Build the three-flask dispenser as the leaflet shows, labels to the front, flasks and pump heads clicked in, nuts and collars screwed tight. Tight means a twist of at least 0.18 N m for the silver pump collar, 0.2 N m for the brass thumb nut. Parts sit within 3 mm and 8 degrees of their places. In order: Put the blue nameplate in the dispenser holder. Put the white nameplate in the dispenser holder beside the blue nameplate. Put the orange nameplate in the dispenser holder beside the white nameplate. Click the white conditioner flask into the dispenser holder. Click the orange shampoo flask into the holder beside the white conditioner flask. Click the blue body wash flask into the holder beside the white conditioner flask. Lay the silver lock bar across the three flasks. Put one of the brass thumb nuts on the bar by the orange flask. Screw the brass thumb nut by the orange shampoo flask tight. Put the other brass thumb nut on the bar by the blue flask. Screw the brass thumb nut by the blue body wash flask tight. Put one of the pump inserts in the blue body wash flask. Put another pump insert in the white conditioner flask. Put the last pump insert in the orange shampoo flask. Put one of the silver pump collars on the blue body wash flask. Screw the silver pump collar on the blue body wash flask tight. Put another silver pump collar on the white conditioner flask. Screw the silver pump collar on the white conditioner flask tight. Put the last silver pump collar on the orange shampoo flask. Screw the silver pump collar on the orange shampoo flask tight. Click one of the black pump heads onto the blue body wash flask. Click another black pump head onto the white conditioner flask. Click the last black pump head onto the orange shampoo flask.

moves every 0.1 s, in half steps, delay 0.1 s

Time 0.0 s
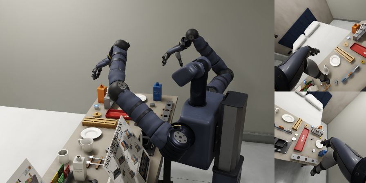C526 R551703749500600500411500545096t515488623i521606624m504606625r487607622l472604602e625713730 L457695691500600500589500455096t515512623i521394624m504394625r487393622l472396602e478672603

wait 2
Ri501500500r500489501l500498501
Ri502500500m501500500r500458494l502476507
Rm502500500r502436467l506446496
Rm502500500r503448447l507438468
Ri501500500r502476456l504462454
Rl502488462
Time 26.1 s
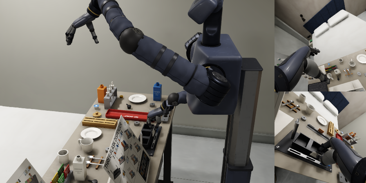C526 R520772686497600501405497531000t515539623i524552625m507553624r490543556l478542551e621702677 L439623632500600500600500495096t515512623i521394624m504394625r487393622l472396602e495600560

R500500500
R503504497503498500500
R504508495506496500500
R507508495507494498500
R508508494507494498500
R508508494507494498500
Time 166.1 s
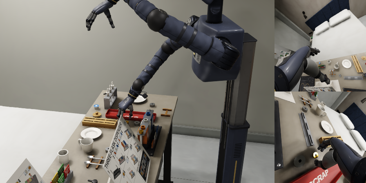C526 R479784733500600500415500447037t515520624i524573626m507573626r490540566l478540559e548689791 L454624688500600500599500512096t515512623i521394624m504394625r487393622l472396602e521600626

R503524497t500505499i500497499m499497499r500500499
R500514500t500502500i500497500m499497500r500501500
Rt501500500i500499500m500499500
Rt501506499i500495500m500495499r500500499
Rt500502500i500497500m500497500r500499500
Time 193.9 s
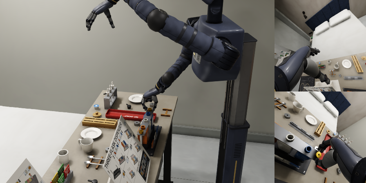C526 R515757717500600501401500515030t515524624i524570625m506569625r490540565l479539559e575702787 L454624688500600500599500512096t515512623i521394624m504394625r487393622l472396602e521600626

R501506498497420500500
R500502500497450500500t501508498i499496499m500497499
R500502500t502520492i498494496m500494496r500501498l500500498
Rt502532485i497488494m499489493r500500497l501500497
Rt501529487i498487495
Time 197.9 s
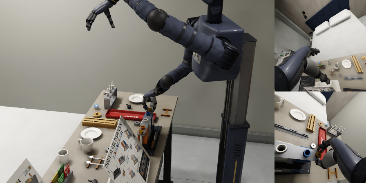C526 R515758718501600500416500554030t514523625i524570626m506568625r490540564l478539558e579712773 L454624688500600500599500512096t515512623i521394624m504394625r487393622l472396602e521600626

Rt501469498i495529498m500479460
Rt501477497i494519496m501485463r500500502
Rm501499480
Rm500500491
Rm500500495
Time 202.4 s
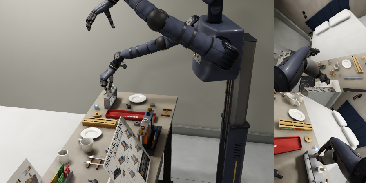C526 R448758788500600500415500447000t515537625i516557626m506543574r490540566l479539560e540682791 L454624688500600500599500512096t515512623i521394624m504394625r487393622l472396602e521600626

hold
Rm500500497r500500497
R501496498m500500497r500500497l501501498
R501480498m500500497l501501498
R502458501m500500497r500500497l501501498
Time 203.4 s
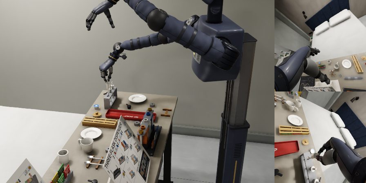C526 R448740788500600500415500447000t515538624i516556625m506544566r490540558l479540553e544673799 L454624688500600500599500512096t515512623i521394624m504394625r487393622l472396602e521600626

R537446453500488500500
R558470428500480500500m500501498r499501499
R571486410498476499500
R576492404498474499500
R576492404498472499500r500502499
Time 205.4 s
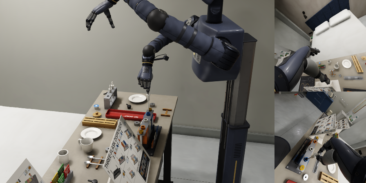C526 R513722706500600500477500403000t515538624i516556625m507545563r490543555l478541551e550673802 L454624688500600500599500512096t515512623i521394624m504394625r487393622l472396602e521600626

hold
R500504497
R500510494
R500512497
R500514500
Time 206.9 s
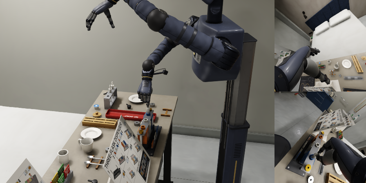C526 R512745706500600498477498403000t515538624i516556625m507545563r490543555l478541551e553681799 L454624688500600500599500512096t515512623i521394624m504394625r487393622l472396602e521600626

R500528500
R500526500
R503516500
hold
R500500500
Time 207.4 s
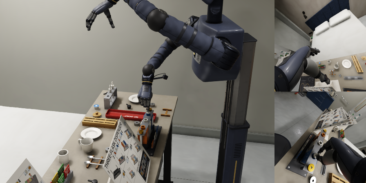C526 R512752706500600498477498403000t515538624i516556625m507545563r490543555l478541551e554684797 L454624688500600500599500512096t515512623i521394624m504394625r487393622l472396602e521600626

hold
Rt501506498i501494498
R500498500t500502499i500498499
Rt500499500i500501500
R498498499t500498500i500502500
Rt500497500i500503500
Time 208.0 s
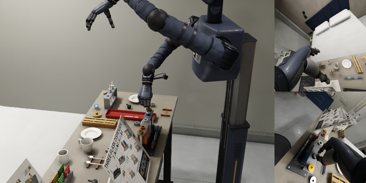C526 R512751706500600498477498403000t515537624i516557625m507545563r490543555l478541551e554684797 L454624688500600500599500512096t515512623i521394624m504394625r487393622l472396602e521600626

Rt500496500i499504500
Rt500492500i499508500m500499505r500498504l500500503
Rm500499504l500499503
Rm500499508r500498507l501498506
Rm500500504r500500504
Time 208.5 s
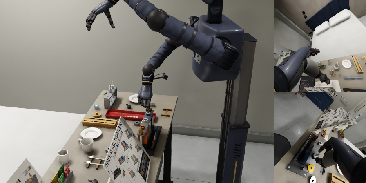C526 R512751706500600498477498403010t515529624i515564625m507544566r490541558l478541553e554684797 L454624688500600500599500512096t515512623i521394624m504394625r487393622l472396602e521600626

Rm500501504r500500503l500500503
R502496501m500500502r500500502l500500502
R500478503m500500502r500500502l500500502
R496460507t500501500m499499503r500499503
R482456527500506500500t501505499i501495499m499500501r500499501l501500500
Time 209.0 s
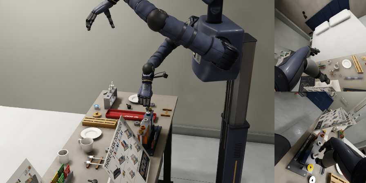C526 R512748706500600498477498403012t515527624i515566625m507544572r490541564l478539559e554683798 L454624688500600500599500512096t515512623i521394624m504394625r487393622l472396602e521600626

R469464549498512499500t501500500i500499500m500500502r500499501l501500501
R455482572498522499500t500504499i500496499m500501500l501500500
R444500588500530500500t500498501i499502501m500500501r500500501l500500501
R439508597503532500500
R438510602503532500500
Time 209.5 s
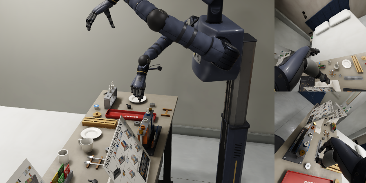C526 R501743724500600498460498408009t515530624i515564625m506544574r490540566l479539560e556672805 L454624688500600500599500512096t515512623i521394624m504394625r487393622l472396602e521600626

R433508604500532500500
R433508604500532500500
R435508602502532501500
R436508603502532501500
R436508603503532500500
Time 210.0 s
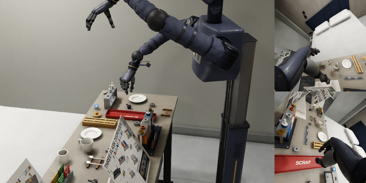C526 R483745752500600498434499425011t515528625i515566626m506543574r490540566l479539560e559664809 L454624688500600500599500512096t515512623i521394624m504394625r487393622l472396602e521600626

R436508603503532500500
R435508602502530501500
R435508602502530501500
R433508604502532501500
R436510603501532498500
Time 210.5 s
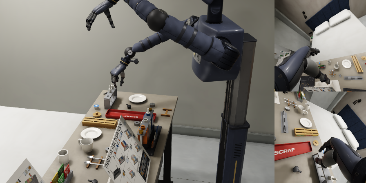C526 R465747781500600499415499447011t515528625i515566626m506543574r490540566l479539560e557667807 L454624688500600500599500512096t515512623i521394624m504394625r487393622l472396602e521600626

R440508596503530500500e460520476
R445506584503526500500
R457504563502520501500
R472504542502514501500
R488500521
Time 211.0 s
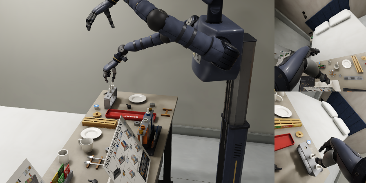C526 R451750803500600499405500469011t515528625i515566626m506543574r490540566l479539560e547674800 L454624688500600500599500512096t515512623i521394624m504394625r487393622l472396602e521600626

hold
R500500500
hold
hold
R503508490
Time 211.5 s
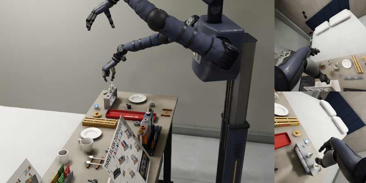C526 R450749805500600500404500470011t515528625i515566626m506543574r490540566l479539560e545674799 L454624688500600500599500512096t515512623i521394624m504394625r487393622l472396602e521600626

R507518482
R508526481501502498500
R506530484t500506500i501494500
R502530491i501493500
R503526497t500506500i501493500
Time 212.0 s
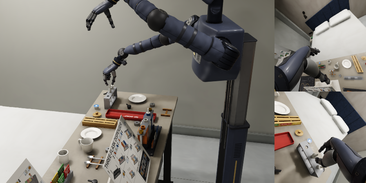C526 R451756801500600500404501471007t515531625i515563626m506543574r490540566l479539560e545676798 L454624688500600500599500512096t515512623i521394624m504394625r487393622l472396602e521600626

R501516498t500506500i501493500
Rt500505500i501493500
Rt500505499i501493499
R500498500t500503499i500495498
Rt501508497i501492497m500500499r500500498l500500498
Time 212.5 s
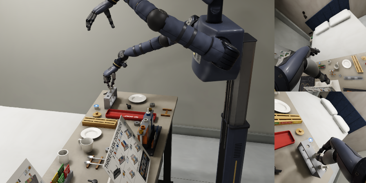C526 R451758801500600500404501471000t515536625i517555627m506543574r490540566l479539560e545678797 L454624688500600500599500512096t515512623i521394624m504394625r487393622l472396602e521600626

Rt501511496i501490496m500500497r500500497
Rl501500497
Rm500500497r500500497
Rm500500497r500500497l501501497
Rm500500497r500500497
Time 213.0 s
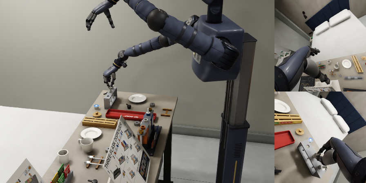C526 R451758801500600500404501471000t515537624i516555626m506543571r490540563l479539557e545678796 L454624688500600500599500512096t515512623i521394624m504394625r487393622l472396602e521600626

R500496500
R500478500m500500497r500500497l500500498
R500458500
R502434501
R501418498t501509498m500500497r500501498l500501498
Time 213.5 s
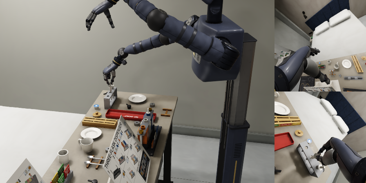C526 R451752801500600500404500471000t515537624i516555626m506544566r490540559l479540553e546676799 L454624688500600500599500512096t515512623i521394624m504394625r487393622l472396602e521600626

R501410498
R502414494500498500500
R511426478500494500500m500501498r499501499l500501499
R524444453498488499500
R538468424498480499500
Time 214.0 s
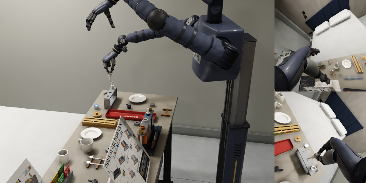C526 R453730798500600501405500468000t515537625i516555626m506544563r490541557l478542551e551664806 L454624688500600500599500512096t515512623i521394624m504394625r487393622l472396602e521600626

R547486404500474500500r500502499
R553494393500472500500
R555494392498472499500e515476510
R553494393498472499500
R552494392498470499500
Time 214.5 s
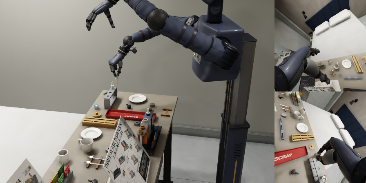C526 R466727771500600501416501446000t515537625i516555626m506545563r490543556l478542551e557656810 L454624688500600500599500512096t515512623i521394624m504394625r487393622l472396602e521600626

R553496390498470499500
R555496392498472499500
R555494392498472499500
R553494390498472499500
R552494392500472500500
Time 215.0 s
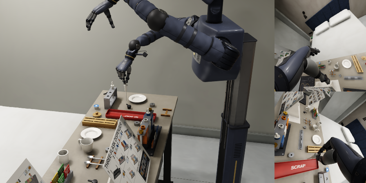C526 R481725741500600501433501426000t515537625i516555626m506545563r490543556l478542551e556659810 L454624688500600500599500512096t515512623i521394624m504394625r487393622l472396602e521600626

R553494393500470500500
R553494393498470499500
R552494392498472499500
R553494390500472500500
R553494393500472500500
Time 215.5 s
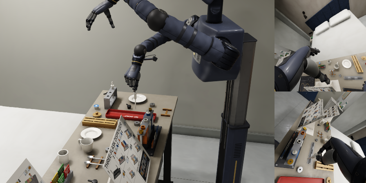C526 R495724712500600501456501410000t515537625i516555626m506545563r490543556l478542551e548671802 L454624688500600500599500512096t515512623i521394624m504394625r487393622l472396602e521600626

R550494401497474500500
R542494413498476499500e456538447
R534496435500482500500
R523496454500488500500
R512498476
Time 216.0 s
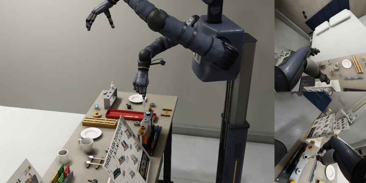C526 R507722689500600501476500403000t515537625i516555626m506545563r490543556l478542551e537683788 L454624688500600500599500512096t515512623i521394624m504394625r487393622l472396602e521600626

hold
hold
Rt502510497
hold
R503502500
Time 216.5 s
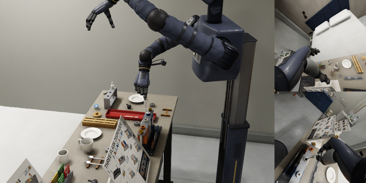C526 R508722687500600500477500403000t515537625i516555626m506545563r490543556l478542551e535684786 L454624688500600500599500512096t515512623i521394624m504394625r487393622l472396602e521600626

R504506501
R503510503
R502512501
R502520501
R500534500
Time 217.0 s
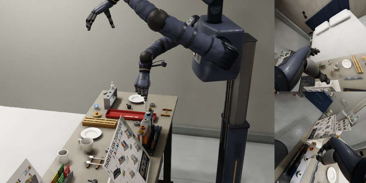C526 R508725688500600500477500403000t515537625i516555626m506545563r490543556l478542551e536685786 L454624688500600500599500512096t515512623i521394624m504394625r487393622l472396602e521600626

R501548498
R501562498
R501564498502500501500
R501554498
R500540500
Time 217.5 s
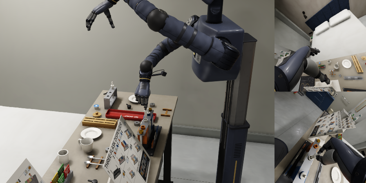C526 R509739687500600501477501403000t515537625i516555626m506545563r490543556l478542551e540689785 L454624688500600500599500512096t515512623i521394624m504394625r487393622l472396602e521600626

R500530500
R501528498
R500530500
R500530500
R500528500
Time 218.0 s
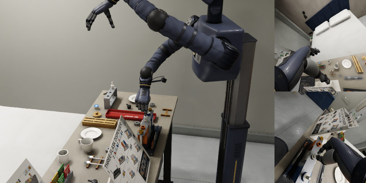C526 R508748687500600501477501403000t515537625i516555626m506545563r490543556l478542551e542692784 L454624688500600500599500512096t515512623i521394624m504394625r487393622l472396602e521600626

R500520500
hold
R501502498
hold
hold
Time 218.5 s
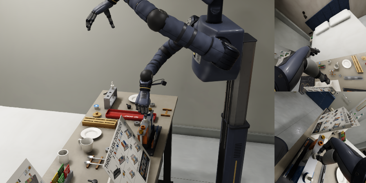C526 R508752687500600501477501403000t515537625i516555626m506545563r490543556l478542551e543693783 L454624688500600500599500512096t515512623i521394624m504394625r487393622l472396602e521600626

R500498500t501505499i501496499
Rt500499500i500499500
Rt500498500i500501500
R500498500t500497500i499502500
Rt500497500i499504500
Rt500493499i499509499m500500502r500499502l500499501
Ri499509499m500497504r500497503l501498505
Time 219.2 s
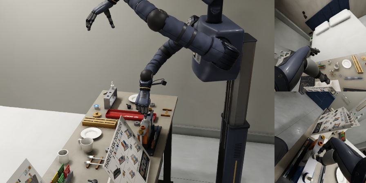C526 R509751687500600501477501403002t515534625i516557626m506545563r490543556l478542551e543693783 L454624688500600500599500512096t515512623i521394624m504394625r487393622l472396602e521600626

Rm500499507r500498506l500499503
Rm500500504r500499504l501499505
Rm500500503l500499504
R500496500m500500502r500500502
R499480502m500500502r500500502l500499502
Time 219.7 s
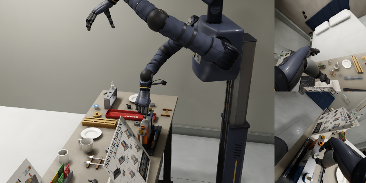C526 R508751687500600501477501403012t515528624i515567625m506543569r490541561l479540557e543693783 L454624688500600500599500512096t515512623i521394624m504394625r487393622l472396602e521600626

R496462507m500501505r500500504l501500502
R488462529500508500500t501504499i501496499m500501503r500500503l501500500
R478476557500516500500t500501500i500498500m500500503l501500501
R467490582498524499500t501503500i501497500l500500499
R459500601500530500500t501506499i501494499m500500498r500500497l500500498
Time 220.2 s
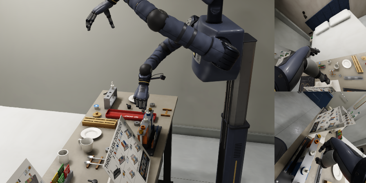C526 R506744694500600501471501404009t515529623i515565625m507544573r490540565l479539559e544688789 L454624688500600500599500512096t515512623i521394624m504394625r487393622l472396602e521600626

R454506610500532500500t500498500i500501500m500500501r500500501l500500501
R454506610500532500500t500497501r500500501l500500501
R454506610500532500500i499504501
R454506610500532500500
R454504610500530500500
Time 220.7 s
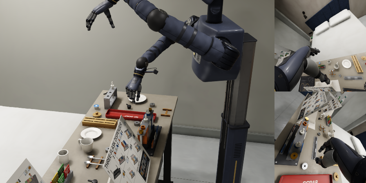C526 R494745723500600500445501417011t515528624i516565625m507543574r490540566l479539560e553674803 L454624688500600500599500512096t515512623i521394624m504394625r487393622l472396602e521600626

R454504610500530500500
R454506610500532500500
R454506610500532500500
R454504610502532501500
R454504610502532501500
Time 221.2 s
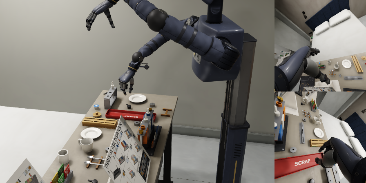C526 R481747753501600499423500437011t515528625i515565625m507543574r490540566l478539560e558664809 L454624688500600500599500512096t515512623i521394624m504394625r487393622l472396602e521600626

R454506610500532500500
R454506610500532500500
R454506610502532501500
R454506610502532501500
R454504610502532501500e482514490
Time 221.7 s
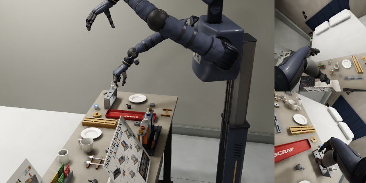C526 R469748781501600499408500460011t515528625i515565625m507543574r490540566l478539560e558663809 L454624688500600500599500512096t515512623i521394624m504394625r487393622l472396602e521600626

R457504607502530501500e475518487
R459504601502528501500
R462504588500526500500
R472504568501520498500
R480502546503514500500
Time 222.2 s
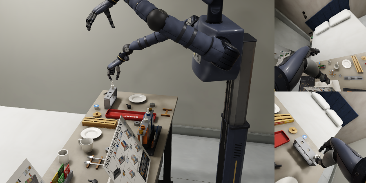C526 R457749812500600499401500490011t515528625i515565625m507543574r490540566l478539560e552669805 L454624688500600500599500512096t515512623i521394624m504394625r487393622l472396602e521600626

R488500524
R496498507502502501500
hold
hold
R502510491
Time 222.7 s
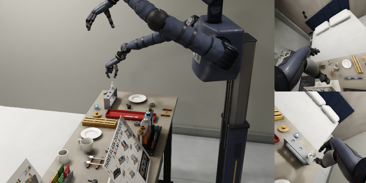C526 R454750818500600499400500496011t515528625i515565625m507543574r490540566l478539560e548671802 L454624688500600500599500512096t515512623i521394624m504394625r487393622l472396602e521600626

R504518483
R504526480
R503530484502500501500t500505500i500496500
R502530491t500506500i500495500
R501524496t500506500i500495500
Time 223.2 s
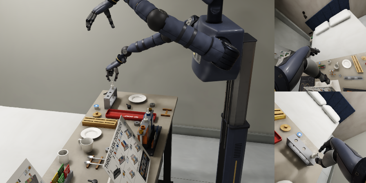C526 R454754815500600500400500496011t515528625i515565625m507543574r490540566l478539560e549673801 L454624688500600500599500512096t515512623i521394624m504394625r487393622l472396602e521600626

R501514498t500505500i501494500
Rt500505500i501495500
Rt500505500i501494500
Rt500505500i501494500
Rt500503499i500496499
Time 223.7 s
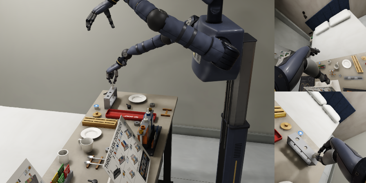C526 R455758815500600500400500496000t515536625i516558626m507543574r490540566l478539560e548676800 L454624688500600500599500512096t515512623i521394624m504394625r487393622l472396602e521600626

Rt500507497i501492497m500500498r500500498l501500498
Rt501509496i501491496m500500497r500500497
Rt501511496i502491496m500500497l501500497
Rt501511497i502490497m500500497r500500497
Rm500500497r500500497l501500497
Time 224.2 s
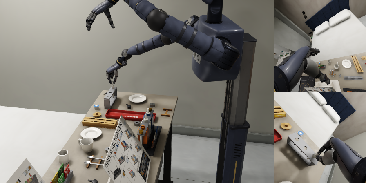C526 R455758814500600500400500496000t515537624i516556625m507543572r490540563l479539557e548676800 L454624688500600500599500512096t515512623i521394624m504394625r487393622l472396602e521600626

R500496500m500500497
R498480499m500500497r500500497l500500498
R498458499m500500497l500500498
R502434501
R503418500m500500497r500501498l500501498
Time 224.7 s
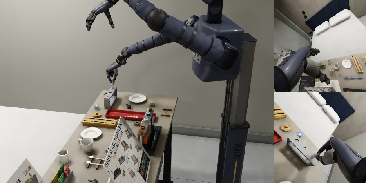C526 R454756814499600500400499496000t515538625i517556626m507543568r490540560l479539554e549673802 L454624688500600500599500512096t515512623i521394624m504394625r487393622l472396602e521600626

R501410498
R502412494
R508426475500496500500m500501498r499501499l500501499
R517444449498492499500
R527470421500488497500
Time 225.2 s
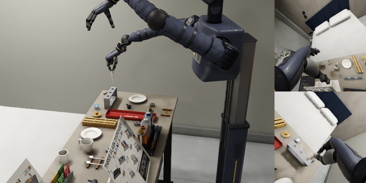C526 R455732812499600501400499495000t515538625i517556626m507544564r490541557l479540552e555659809 L454624688500600500599500512096t515512623i521394624m504394625r487393622l472396602e521600626

R534488401500484500500t502510497m500501499r500501499l500501499
R537496388500482500500
R540494385498482499500
R540496385498482499500
R539496386498482499500
